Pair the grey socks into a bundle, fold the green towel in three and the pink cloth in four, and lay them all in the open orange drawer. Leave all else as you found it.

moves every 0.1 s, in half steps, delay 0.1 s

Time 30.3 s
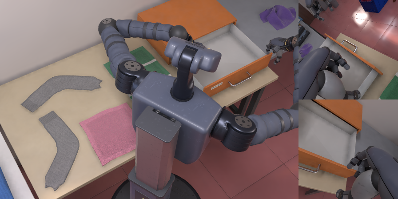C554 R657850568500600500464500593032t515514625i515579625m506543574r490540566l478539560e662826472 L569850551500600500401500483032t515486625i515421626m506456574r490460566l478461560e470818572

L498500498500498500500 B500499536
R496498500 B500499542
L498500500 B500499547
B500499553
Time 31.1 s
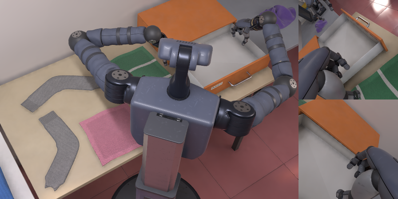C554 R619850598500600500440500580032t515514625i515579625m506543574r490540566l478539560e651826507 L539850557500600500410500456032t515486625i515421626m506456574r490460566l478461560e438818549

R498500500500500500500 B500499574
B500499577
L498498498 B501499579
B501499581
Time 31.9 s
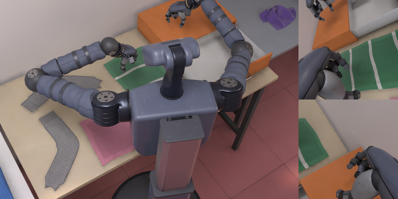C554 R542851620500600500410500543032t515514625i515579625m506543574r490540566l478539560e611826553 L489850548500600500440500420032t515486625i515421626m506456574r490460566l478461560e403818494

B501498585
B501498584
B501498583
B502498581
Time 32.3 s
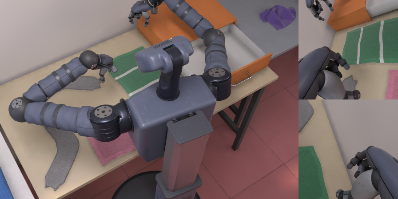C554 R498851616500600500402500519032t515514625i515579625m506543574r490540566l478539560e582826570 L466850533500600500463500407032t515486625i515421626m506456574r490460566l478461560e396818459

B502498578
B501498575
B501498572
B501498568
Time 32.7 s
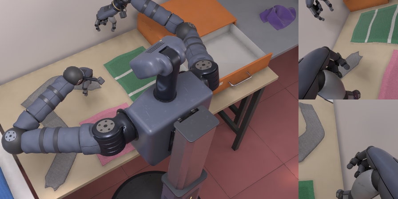C554 R459851603500600500400500495032t515514625i515579625m506543574r490540566l478539560e553826578 L448850514500600500486500401032t515486625i515421626m506456574r490460566l478461560e398818426

B501498564
B501498559
R502500502 B501498554
B501498549
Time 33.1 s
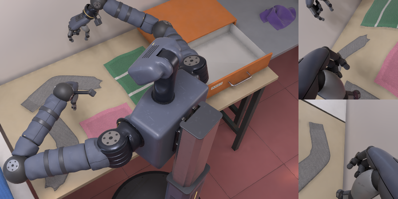C554 R431850586500600500403500476032t515514625i515579625m506543574r490540566l478539560e527826579 L437850496500600500505500400032t515486625i515421626m506456574r490460566l478461560e405818400

L502500502 B501498544
B501498538
B500498532
R502500502 B500498525
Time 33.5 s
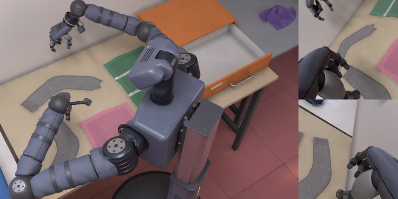C554 R413850571500600500407500463032t515514625i515579625m506543574r490540566l478539560e510826577 L432850483500600500519500402032t515486625i515421626m506456574r490460566l478461560e412818384

B500498518
B500498512
R502500502 B500498507
L500500502
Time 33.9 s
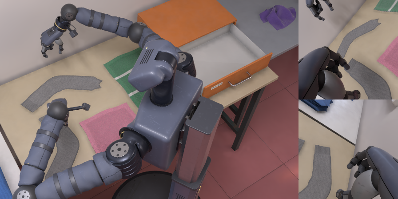C554 R406850563500600500410500457032t515514625i515579625m506543574r490540566l478539560e502826575 L430850477500600500525500403032t515486625i515421626m506456574r490460566l478461560e417818376

hold
hold
hold
R498528502 L500528502 B500500500
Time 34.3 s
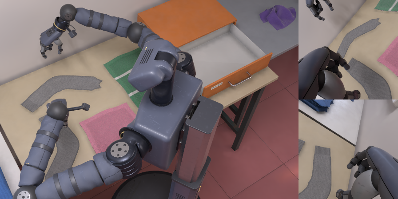C554 R406850563500600500410500457032t515514625i515579625m506543574r490540566l478539560e502826575 L430850477500600500525500403032t515486625i515421626m506456574r490460566l478461560e417818376

R495558507 L500558504
R489586511 L501584506502498500500
R487598511500500502500 L501600508
R491606509 L503608506
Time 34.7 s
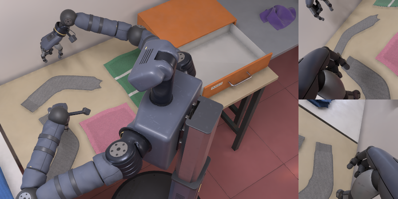C554 R405861564500600500410500457032t515514625i515579625m506543574r490540566l478539560e502830574 L430861478500600500526500403032t515486625i515421626m506456574r490460566l478461560e418824376

R493604509500500502500 L502606504502500502500
R497596506 L502594502
R498584502500500502500 L500582502e514532499
R498564500 L500564502e510524501
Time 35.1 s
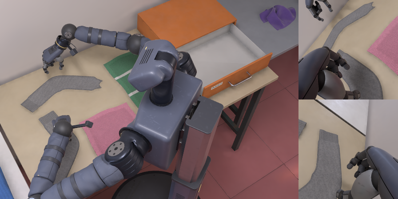C554 R403884566499600499410499457032t515514625i515579625m506543574r490540566l478539560e502840570 L430884479499600501526501403032t515486625i515421626m506456574r490460566l478461560e422835375

R498546500 L500546500e508518499
R500524502 L502524498
L500506500
hold
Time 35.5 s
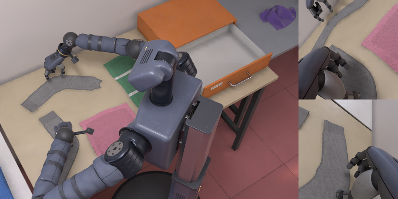C554 R403895566499600500410499457032t515514625i515579625m506543574r490540566l478539560e502844567 L430894479499600501526501403032t515486625i515421626m506456574r490460566l478461560e424839375

hold
R502516498 L502516498500498500500
R502530498 L504530498
R502530498 L504530498
R500516498 L502518500
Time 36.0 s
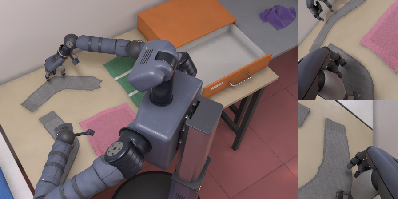C554 R403898566498600500410498457032t515514625i515579625m506543574r490540566l478539560e502845566 L430898479499600501527501404032t515486625i515421626m506456574r490460566l478461560e425841375

R500508500
hold
hold
hold
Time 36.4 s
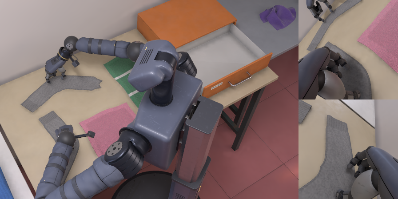C554 R403900566498600500410498457032t515514625i515579625m506543574r490540566l478539560e502846566 L431900479499600501527501404032t515486625i515421626m506456574r490460566l478461560e426842375

R500500500 L500502500
R500502500 L500506500
R500506500 L500508500
R500508500 L502508500
L502506500
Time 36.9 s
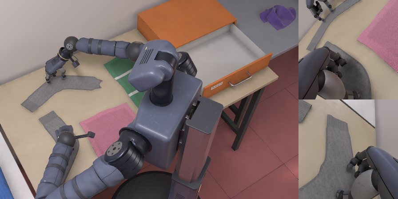C554 R403901566498600500410498457032t515514625i515579625m506543574r490540566l478539560e501846565 L430901479499600501527501404032t515486625i515421626m506456574r490460566l478461560e426842375

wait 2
L500500500
hold
R500502500 L500502500
R500506500 L500506500
R502508500 L500508500
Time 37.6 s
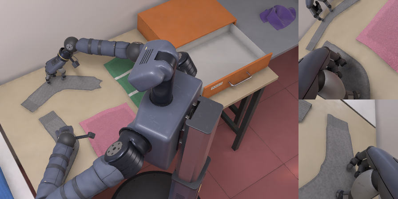C554 R403901566498600500410498457032t515514625i515579625m506543574r490540566l478539560e501846565 L431902478499600501527501404032t515486625i515421626m506456574r490460566l478461560e426843375

R500506500 L500508500
R500504500 L500506500
hold
Li500499500
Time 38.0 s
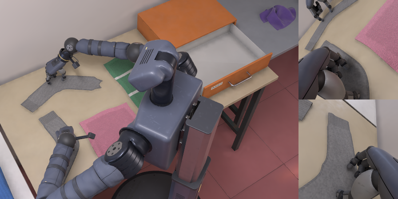C554 R403903566498600500410498457032t515514625i515579625m506543574r490540566l478539560e501847565 L431903479499600501527502404033t515486625i515421626m506456574r490460566l478461560e426843375

hold
Lt500499499
R500502500
R500504500
R500506500 L500506500
R500506500 L500508500
Rt500500499 Lt501498500
Lt501498501
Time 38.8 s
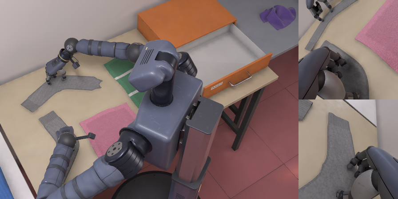C554 R403903566498600500410498457032t515514625i515579625m506543574r490540566l478539560e501847565 L431903479499600502527502404033t514486624i515421626m506456574r490460566l478461560e426843375

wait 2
Li500499499
Rt500500501
R500506500 Lt502498500
R500508500 Li500499500
R500510500 Li500500501
Lt502498500
